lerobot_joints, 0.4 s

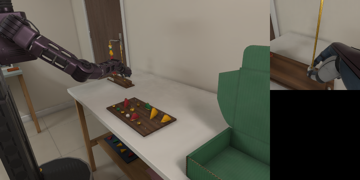R joints 43 17 -52 65 49 -32 34, 614 20 65, 4 57 -82, 99 10 12, 4, tips 13 29 104, 13 52 105, 6 38 53, -8 36 48, -18 35 44. Torso joints 712. Base. Camera 110 -1112 458, 42 83 -38, 87 -48 -9
{"j1.pos": 42.8, "j2.pos": 16.9, "j3.pos": -52.4, "j4.pos": 65.2, "j5.pos": 49.4, "j6.pos": -31.9, "j7.pos": 34.3, "grip.pos": 5, "thumb_x.pos": 13.3, "thumb_y.pos": 28.6, "thumb_z.pos": 104.3, "index_x.pos": 13.3, "index_y.pos": 51.7, "index_z.pos": 104.8, "middle_x.pos": 5.7, "middle_y.pos": 38.0, "middle_z.pos": 53.4, "ring_x.pos": -8.2, "ring_y.pos": 36.0, "ring_z.pos": 47.8, "little_x.pos": -18.1, "little_y.pos": 34.9, "little_z.pos": 43.6, "t1.pos": 712.2, "forward.pos": 0.0, "left.pos": 0.0, "turn_left.pos": 0.0}

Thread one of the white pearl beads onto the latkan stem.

{"j1.pos": 42.4, "j2.pos": 16.0, "j3.pos": -52.9, "j4.pos": 62.5, "j5.pos": 50.4, "j6.pos": -29.8, "j7.pos": 32.5, "grip.pos": 0, "thumb_x.pos": 14.0, "thumb_y.pos": 33.7, "thumb_z.pos": 102.8, "index_x.pos": 14.1, "index_y.pos": 46.2, "index_z.pos": 103.3, "middle_x.pos": 5.6, "middle_y.pos": 38.1, "middle_z.pos": 52.8, "ring_x.pos": -8.2, "ring_y.pos": 36.1, "ring_z.pos": 47.2, "little_x.pos": -17.8, "little_y.pos": 34.9, "little_z.pos": 43.6, "t1.pos": 712.2, "forward.pos": 0.0, "left.pos": 0.2, "turn_left.pos": 0.0}
